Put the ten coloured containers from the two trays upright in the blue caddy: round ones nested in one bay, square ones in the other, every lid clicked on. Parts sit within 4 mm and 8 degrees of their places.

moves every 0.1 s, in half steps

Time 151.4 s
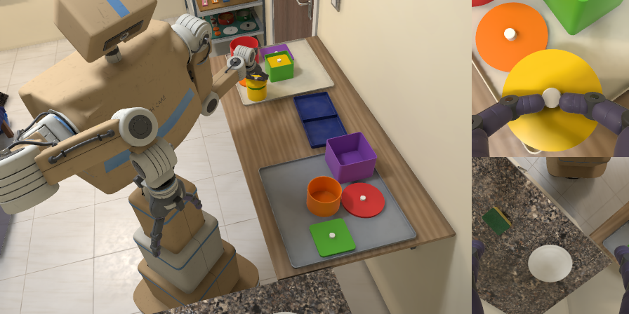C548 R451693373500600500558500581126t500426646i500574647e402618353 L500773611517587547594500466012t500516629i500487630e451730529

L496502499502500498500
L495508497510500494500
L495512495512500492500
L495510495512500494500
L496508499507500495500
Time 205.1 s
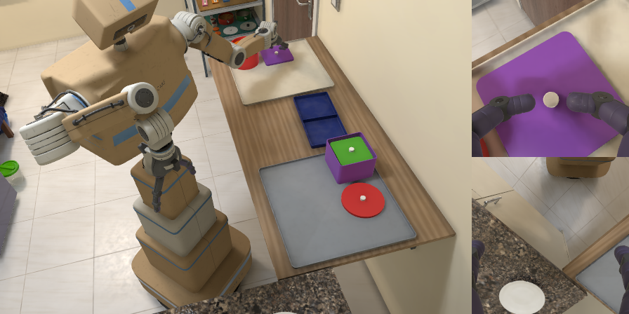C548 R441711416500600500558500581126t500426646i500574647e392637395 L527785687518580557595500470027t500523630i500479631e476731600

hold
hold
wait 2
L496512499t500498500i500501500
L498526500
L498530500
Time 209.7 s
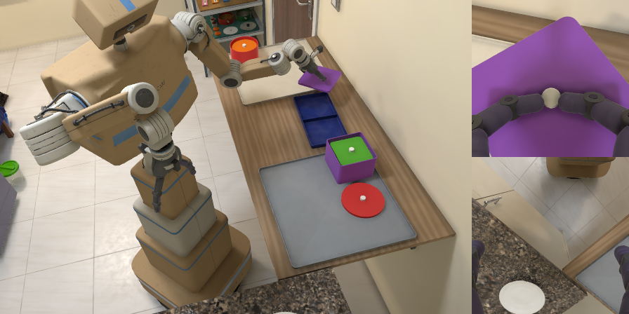C548 R442711416500600500558500581126t500426646i500574647e392636395 L568766599553580529548501412012t500515630i500487631e475740580

L525484399498526498500t500492496i500514492
L523484399498528500500t500493496i500512493
L519486398500526500500t500494497i500510494
L517488395500526500500t500496497i500508495
L517486395498526500500t500495497i500509495
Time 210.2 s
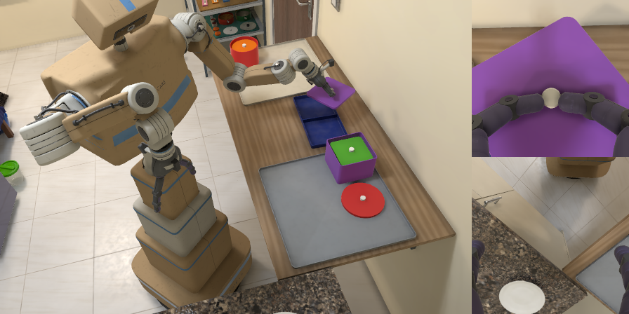C548 R442711416500600500558500581126t500426646i500574647e392636395 L576763568559580514523501403012t500515630i500487631e480739573

L515486395498526500500i500508495
L513486394498526500500t500496498
L513486396498526500500t500495498i500509495
L509488394500526500500i500508496
L507488395500524500500i500509495
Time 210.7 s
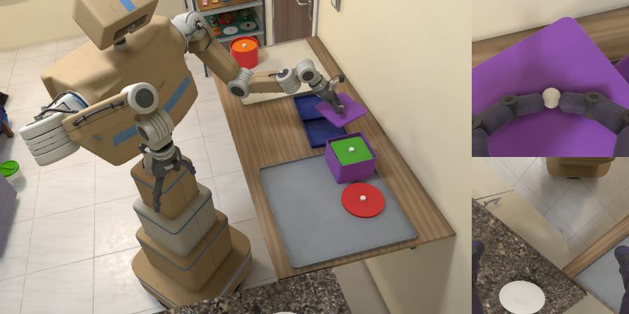C548 R441711416500600500558500581126t500426646i500574647e392636395 L580761538560580500499501400012t500516630i500487631e485737560

L508488393498524500500i500508496
L506488393498524500500t500494497i500510494
L503492396500522500500t500493496i500512493e515480452
L501494396500522500500t500492496i500513492
L498498401498520500500t500491495i500515491
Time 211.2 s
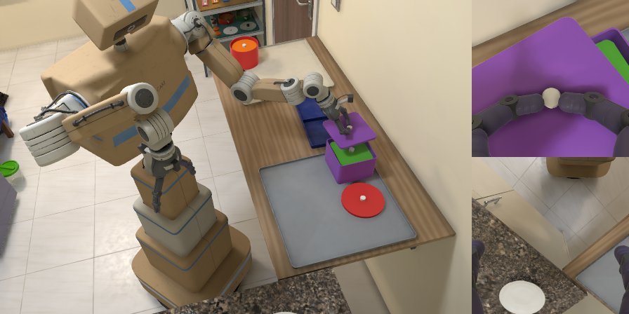C548 R441711416500600500558500581126t500426646i500574647e392636395 L582760509558580487478501402012t500515630i500487631e489732547

L497500411498518498500t500490494i500517489
L496510436498514498500t500489494
L496516462498508500500t500488494i500518489
L497510487
L498502500500502500500t500492496i500514492
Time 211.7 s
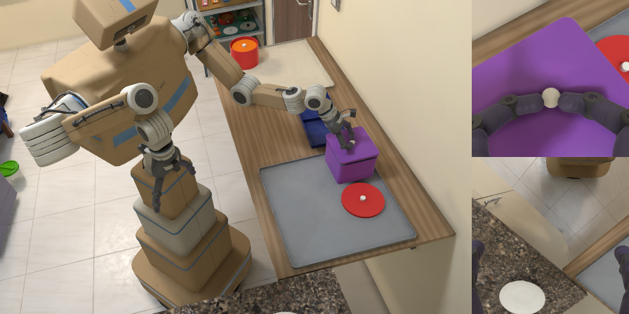C548 R441711416500600500558500581126t500426646i500574647e392636395 L582763496558580482470500405012t500515630i500487631e489728539

Lt500495497i500510495
hold
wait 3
L497496503
hold
hold
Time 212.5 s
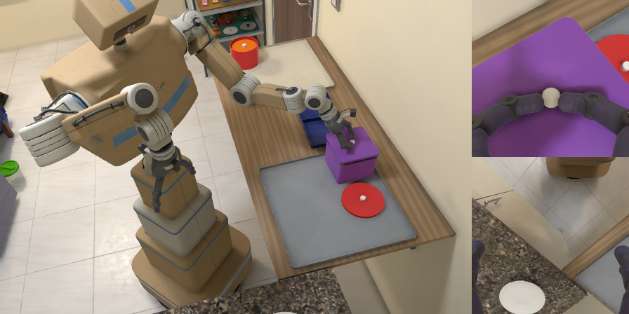C548 R441711416500600500558500581126t500426646i500574647e392636395 L582763496557580482469500405012t500515630i500487631e489729539

hold
L497502503497500497500
L495508505495500495500
L493512505497500493500
L496510501497500495500
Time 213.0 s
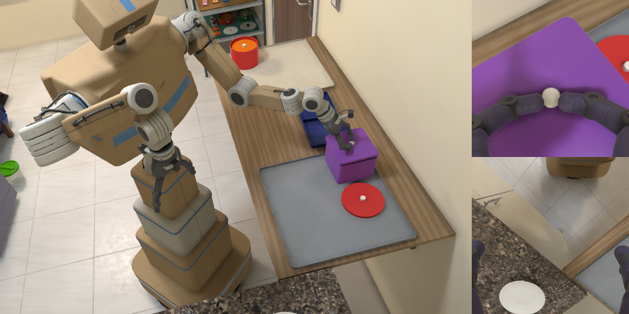C548 R441711416500600500558500581126t500426646i500574647e392636395 L581765497560577480469499405012t500515630i500487631e487731540

L498506500498500498500
L502500498
L502502498503500505500
L500506500505500507500
L498514502503500505500
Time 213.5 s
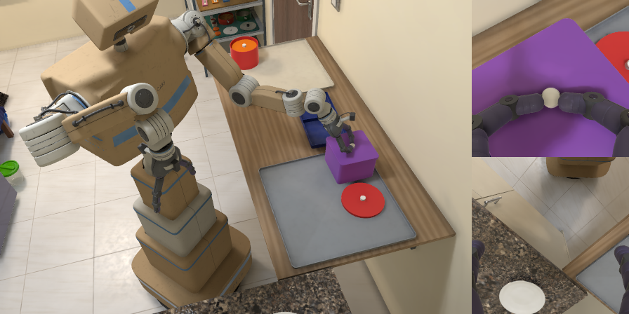C548 R441711416500600500558500581126t500426646i500574647e392636395 L582767496558579481469500405012t500515630i500487631e488729538

L498522502502500502500
L496530501i500511494
L495538503t500494498i500513493
L495540503t500492497i500514493
Lt500491497i500516493
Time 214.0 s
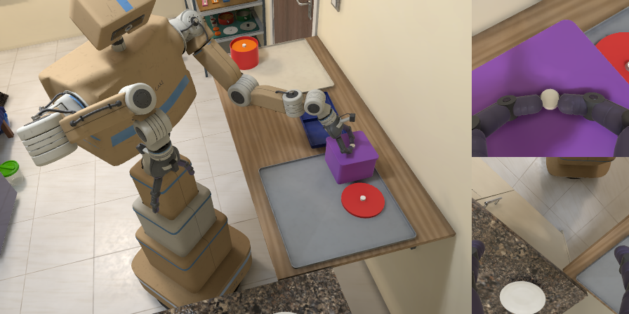C548 R441711416500600500558500581126t500426646i500574647e393636395 L583768496559578481470499405013t500515627i500485629e489728538

Lt500490497i500518492
Lt500490496i500520491
hold
L493540505
L495542505
L495544505
L495546505
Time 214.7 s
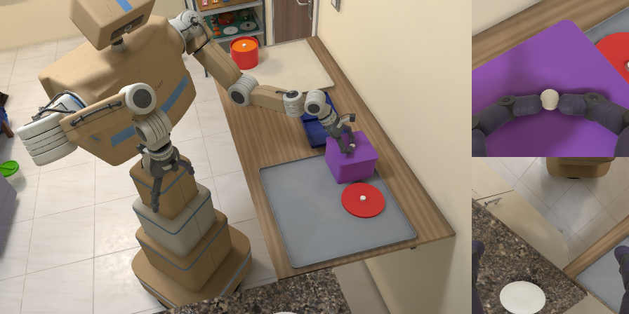C548 R440711416500600500558500581126t500426646i500574647e393637395 L583768496559578481469499405013t500515627i500485629e489728537

hold
hold
L493532505
L493520505
L495506505
L493494505
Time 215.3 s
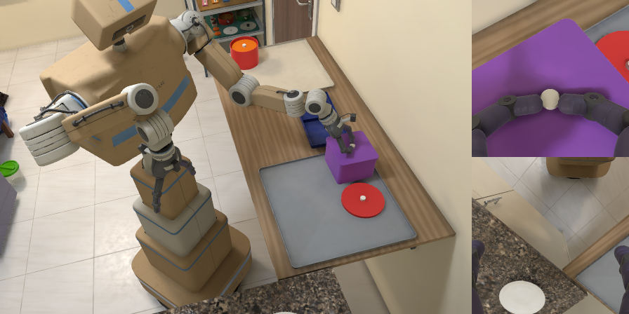C548 R442711415500600500558500581126t500426646i500574647e393637395 L583768496558580481469500405012t500515628i500486629e489728538

L495484503
L495478503t500488494
L495472503t500491495i500514492
L495476503t500494497i500509495
L498484502
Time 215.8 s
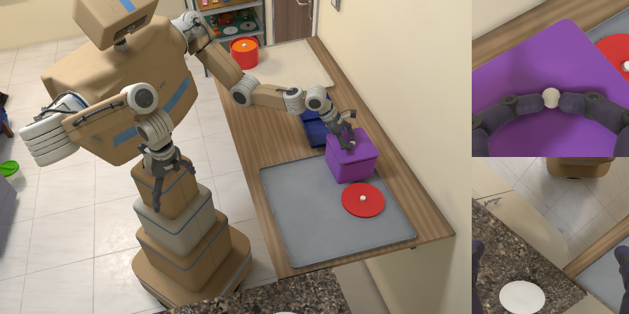C548 R441711416500600500558500581126t500426646i500574647e392636395 L582764496557580482469500405012t500515630i500487631e489728538

hold
L498496502
hold
hold
L498494502500502500500
L496492501500506500500
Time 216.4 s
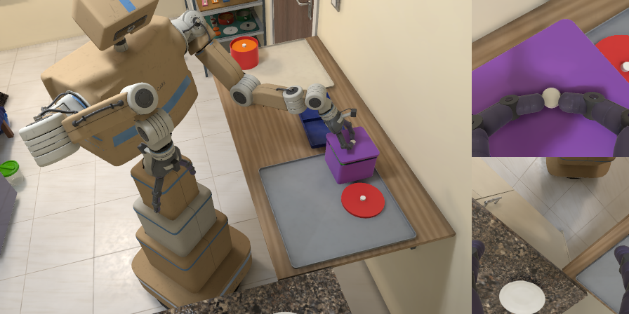C548 R441711416500600500558500581126t500426646i500574647e392636395 L582763496557580481469500405012t500515630i500487631e489728538

L495492503500506500500
L495494503500506500500
hold
hold
hold
hold
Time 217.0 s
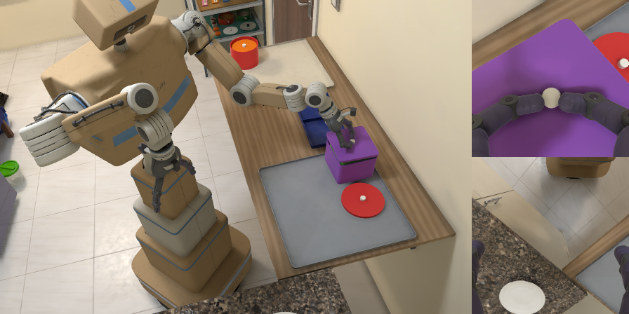C548 R441711416500600500558500581126t500426646i500574647e392636395 L582762496556580479465500406012t500515630i500487631e489729538

hold
L498498500
hold
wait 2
L495502503497500497500
L493508505495500493500
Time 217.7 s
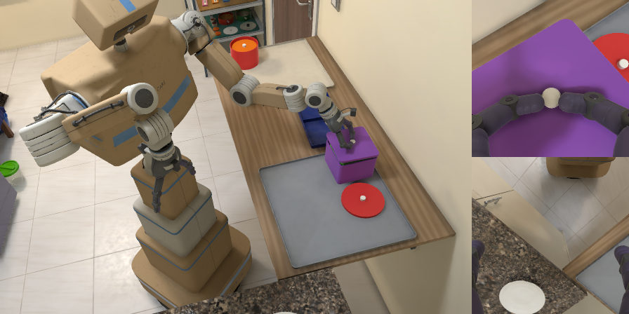C548 R441711416500600500558500581126t500426646i500574647e392636395 L582763496557579478465500406012t500515630i500487631e488729538

L493512505497500493500
L495510503497500495500
L500506502
L502502498
L502504498503500505500
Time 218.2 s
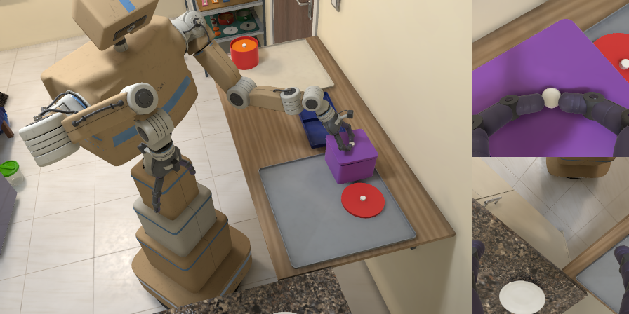C548 R441711416500600500558500581126t500426646i500574647e392636395 L582765496560577477465499406012t500515630i500487631e486731539

L500506498506500508500
L498514502
L497522503502500502500
L497528503t500492496i500510495
L495538503t500491495i500512495
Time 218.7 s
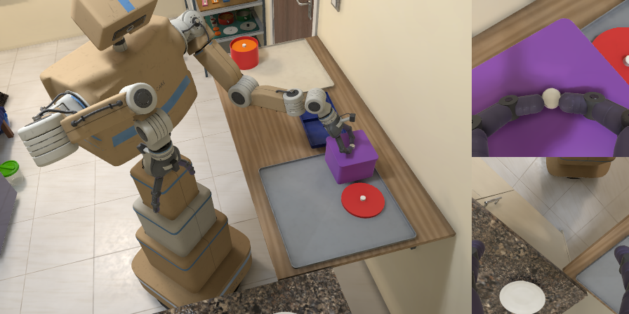C548 R441711416500600500558500581126t500426646i500574647e392636395 L582768496557579479465501406012t500516629i500487629e488729538

L495538503t500491496i500514494
L495538505t500490496i500516493
Lt500489495i500518492
Li500519492
hold
L495540505
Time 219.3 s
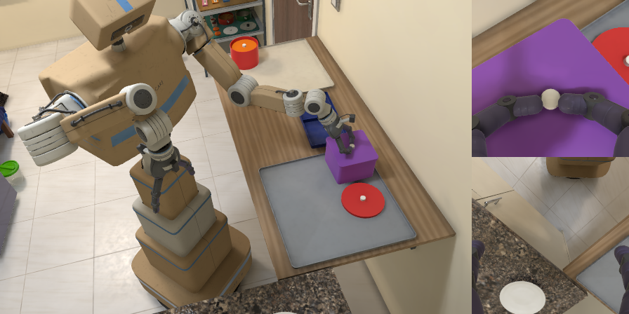C548 R441711416500600500558500581126t500426646i500574647e393637395 L582768495558579479465501406013t500515628i500486628e489729537

L497542505
L497544505
L495546505
hold
hold
L495532505
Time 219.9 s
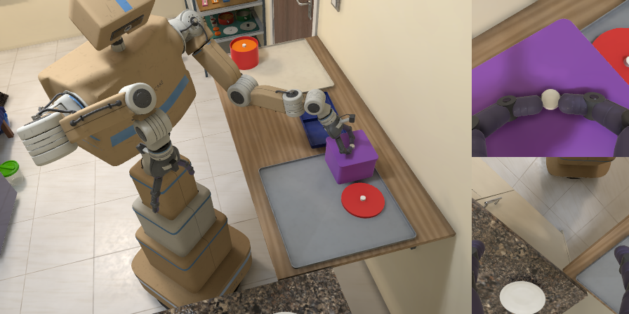C548 R441711416500600500558500581126t500426646i500574647e393636395 L582768495558579479465502406013t500515628i500486628e489728537

L494518507e498504508
L495506505
L495494505
L495484505
L497476503
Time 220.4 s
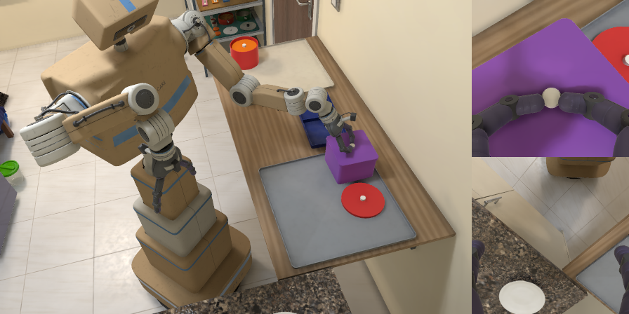C548 R442711416500600500558500581126t500426646i500574647e392636395 L582766496556580480465501406012t500515630i500487631e489729538

L495472503t500491495i500514492
L496474501t500494497i500509495
hold
hold
L498496502
hold
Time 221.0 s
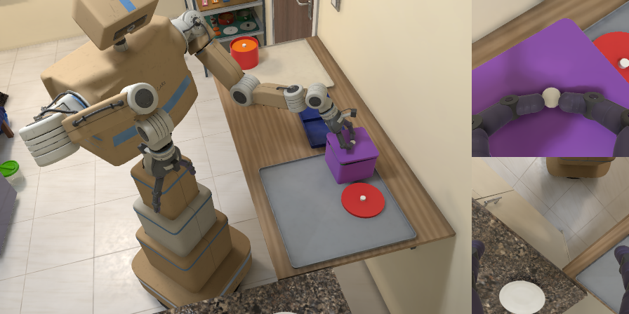C548 R441711416500600500558500581126t500426646i500574647e392636395 L582763496556580479465500406012t500515630i500487631e489728538

hold
L497492503500498500500
L497490503500496500500
L497490503498494500500
L495494503498494500500
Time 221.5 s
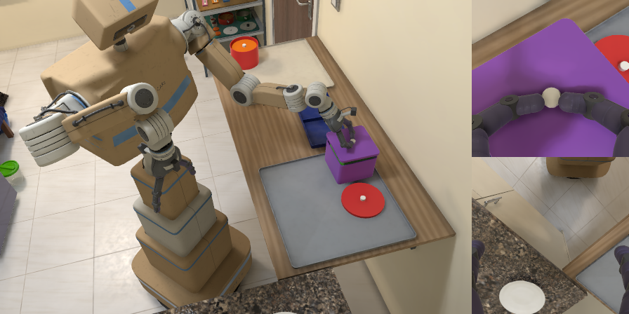C548 R441711416500600500558500581126t500426646i500574647e392636395 L582762496557580480468500405012t500515630i500487631e489728539

hold
hold
hold
L497504503498502498500
L495512503497504493500
L495516503497504493500
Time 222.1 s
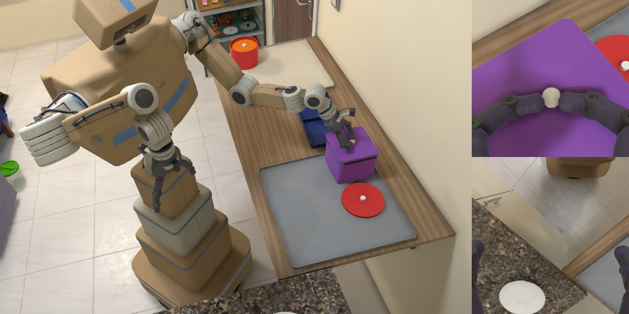C548 R441711416500600500558500581126t500426646i500574647e392636395 L582763497559578479467500405012t500515630i500487631e488730539

L495514503497502495500
L498508500
L502502498
L502502498503502505500
L500506500505502507500
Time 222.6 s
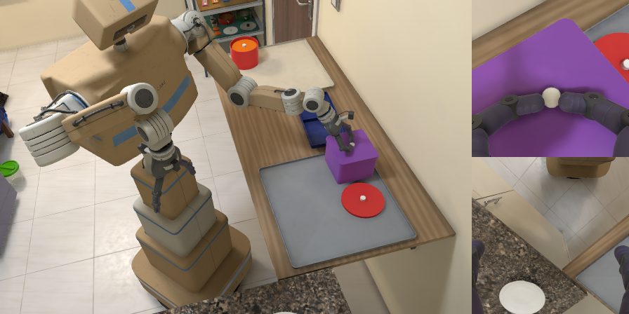C548 R441711416500600500558500581126t500426646i500574647e392636395 L582766496559578478466499406012t500515630i500487631e487730539

L500514502503500505500
L498522502
L497530503i500511494
L495538503t500493497i500514493
L497532503t500491496
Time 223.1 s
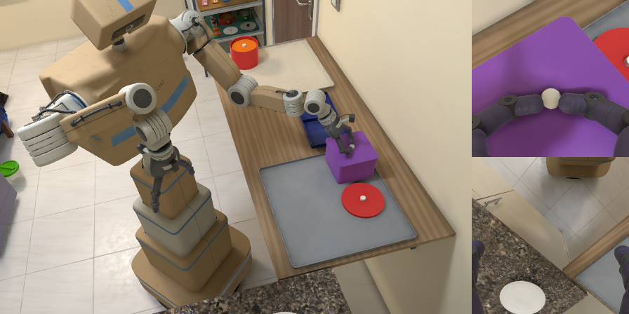C548 R441711416500600500558500581126t500426646i500574647e392636395 L582769496558578479466500406012t500515628i500486629e488729538

L497532503t500490496i500516492
Lt500489496i500518492
Li500519491
L497528505
L497514505
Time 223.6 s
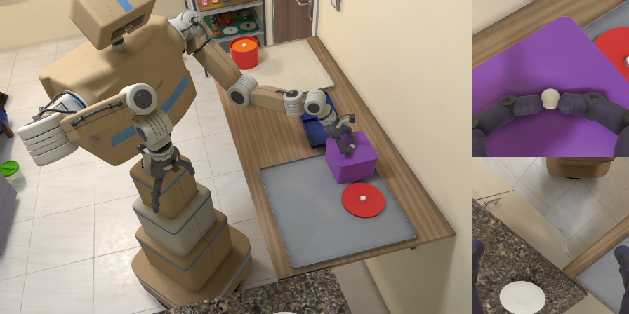C548 R441711416500600500558500581126t500426646i500574647e393636395 L582769496558579479466500406013t500515628i500486629e488729538

L497494505
L495470511
L492448525500502500500
L480442555500504498500t500488492i500519488
L469448583500506500500
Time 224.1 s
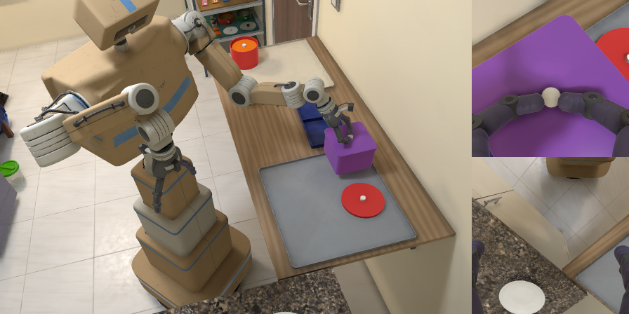C548 R442711416500600500558500581126t500426646i500574647e392636395 L580760504556580478464500407012t500515630i500487631e487731541

L466466599500506500500
L467482603500506500500
L469492604500506500500
L469496604500504500500
L468500599502502500500
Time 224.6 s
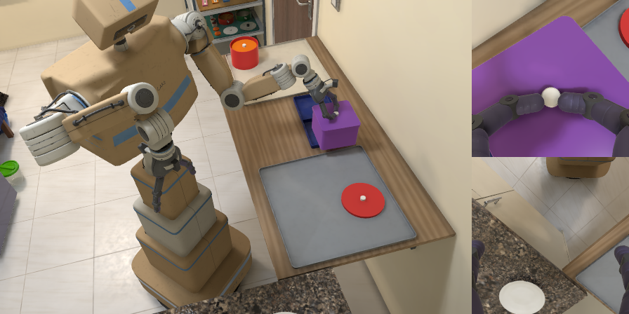C548 R441711416500600500558500581126t500426646i500574647e392636395 L572757531555579475459500409012t500515630i500487631e478739545

L469502593502502500500
L476506569
L484510544
L492506519
hold
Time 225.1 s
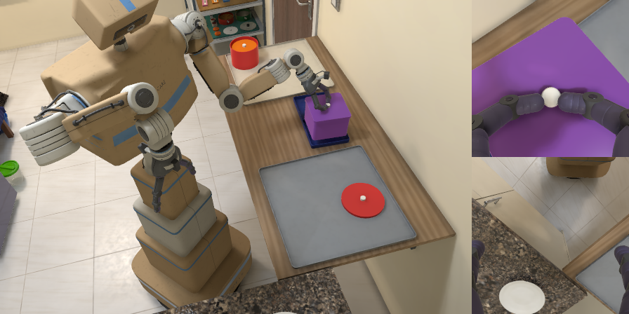C548 R441711416500600500558500581126t500426646i500574647e392636395 L567760544555580475458500409012t500515630i500487631e475739542

hold
hold
hold
hold
hold
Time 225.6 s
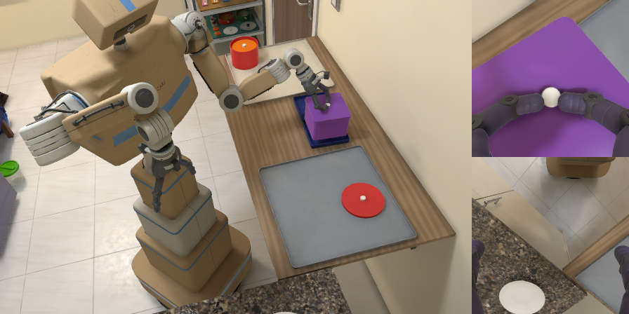C548 R441711416500600500558500581126t500426646i500574647e392636395 L567760544555580475459500409012t500515630i500487631e475739542

L498512502
L496526501
L496528501
L496520499
L496514499
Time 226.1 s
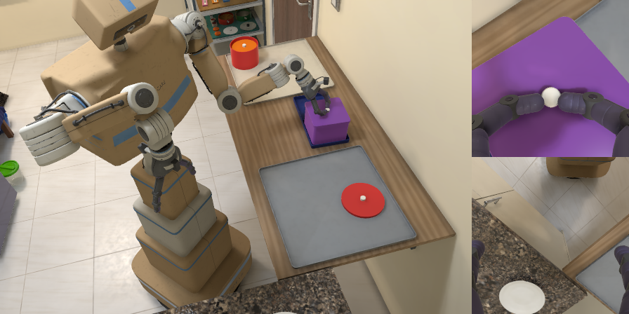C548 R441711416500600500558500581126t500426646i500574647e392636395 L567767544555580475459500409012t500515630i500487631e473740541

L496508501
hold
L498498502t500491494i500515491
L498494502t500497498i500505497
Lt500501500i500499500
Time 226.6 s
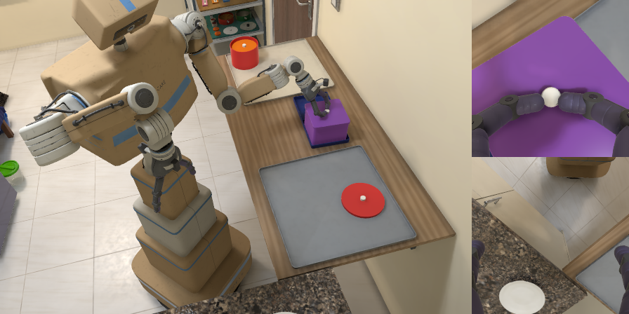C548 R441711416500600500558500581126t500426646i500574647e392636395 L567768544555580475459500409012t500515630i500487631e472740540

L498492500t500503500i500497500
Lt500506500i500495500
Lt500507500i500491500
Li500493500
Lt500502500
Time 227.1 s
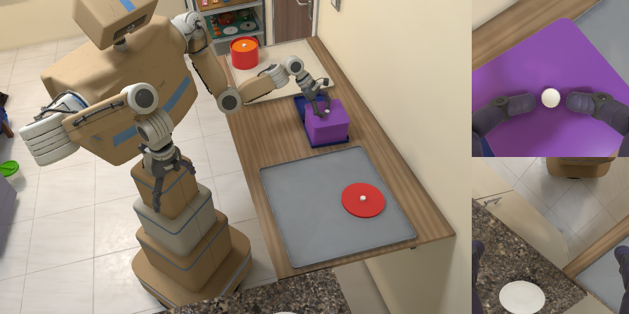C548 R441711416500600500558500581126t500426646i500574647e392636395 L567767544555580475459500409027t500522630i500479631e472740541

hold
L496486499i500500499
L494464492
L488458471500502500500
L478472436500504500500
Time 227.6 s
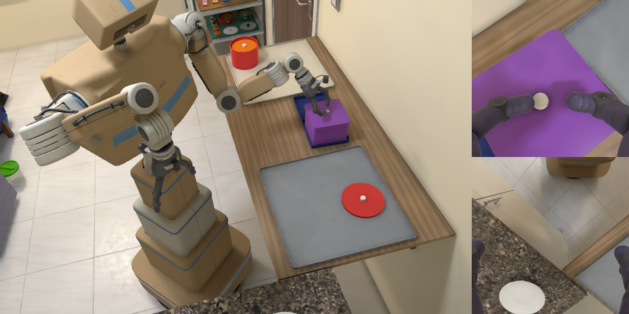C548 R441711416500600500558500581126t500426646i500574647e392636395 L566761539555580475458500409028t500523630i500478630e472740542

L469486409500506500500
L465500400500506500500
L465508398498506500500
L467514400498506500500
L468520405498506500500
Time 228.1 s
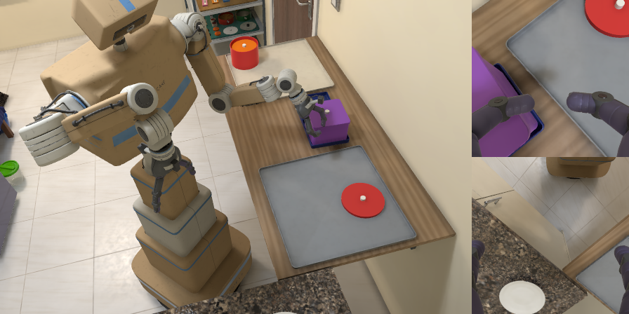C548 R441711416500600500558500581126t500426646i500574647e392636395 L557764512553580473454501411028t500523630i500478630e467744548

L468528407498506500500e502502509
L470538413498506500500e503500505
L475552429
L483554449498504500500
L488548471
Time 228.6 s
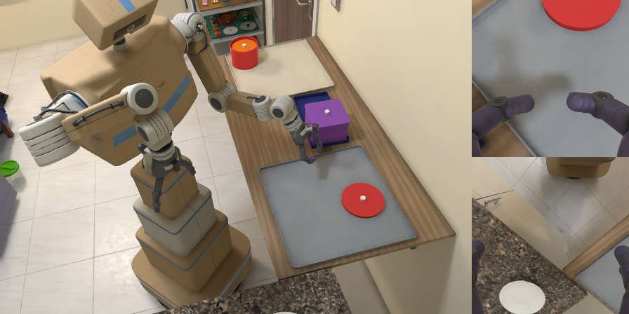C548 R441711416500600500558500581126t500426646i500574647e392636395 L551777493552580471450501413028t500523630i500478630e467744550

L494532490
hold
L498500502
hold
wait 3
L502496502
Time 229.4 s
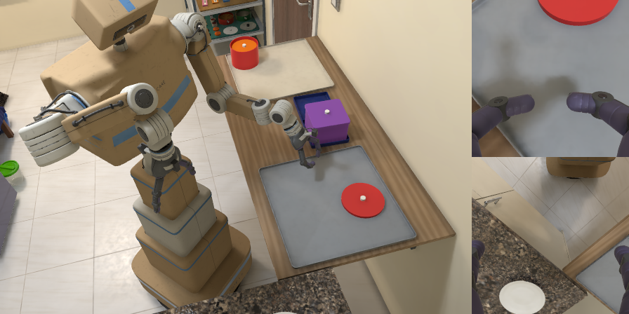C548 R441711416500600500558500581126t500426646i500574647e392636395 L551780492552580470450500413028t500523630i500478630e466744549

hold
hold
hold
B501500501
B506498504
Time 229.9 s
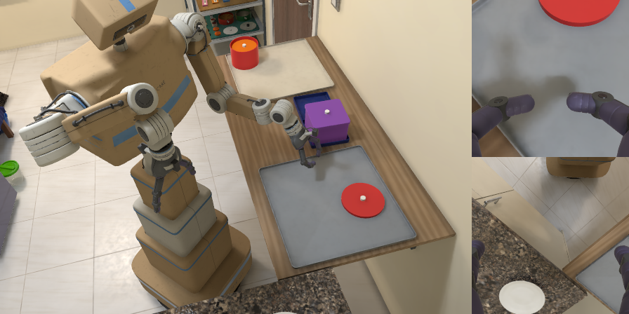C548 R442711416500600500558500582126t500426646i500574647e393636395 L551780493552580470450500413028t500523630i500478630e466744549

B513495508
B520492513
B527490517
B532488521
B536487523
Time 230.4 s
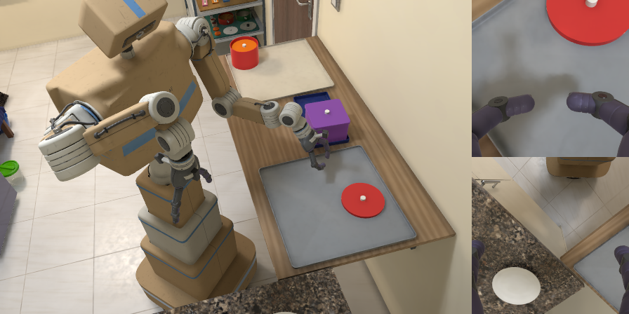C548 R456712406500600500553500585126t500426646i500574647e406636384 L561780490554580474456500410028t500523630i500478630e471744541

B539486525
B541485526
B540485526
B540486526
B538486524
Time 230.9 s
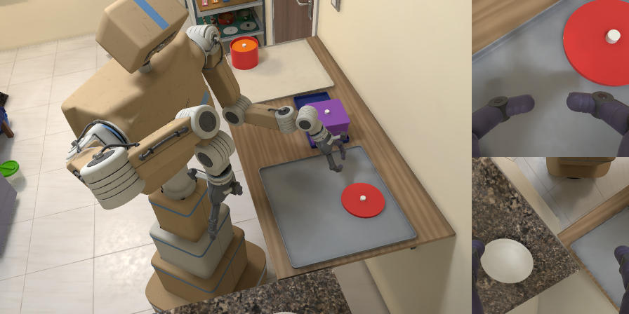C548 R479711393500600500544500590126t500426646i500574647e432636367 L575780487556580479465500406028t500523630i500478630e481744530

B533488521
B528490518
B522492514
B515494510
B507497505
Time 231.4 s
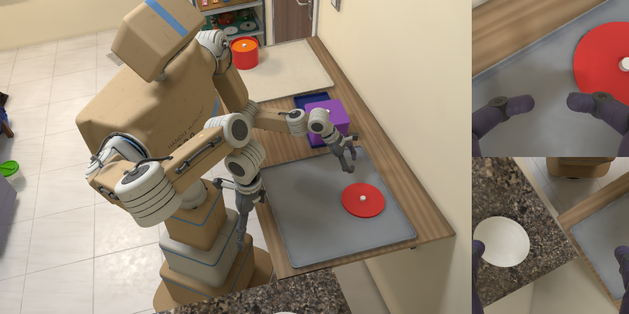C548 R493711387500600500539500592126t500426646i500574647e449636357 L584780485557580482470500405028t500523630i500478630e488745523

hold
hold
hold
hold
hold
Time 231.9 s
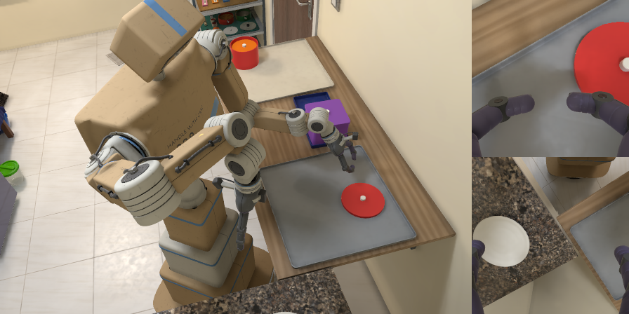C548 R493711387500600500539500592126t500426646i500574647e450636357 L584780486558580482470500405028t500523630i500478630e488744522

hold
hold
L498496500
L500488482
L503484460500502500500
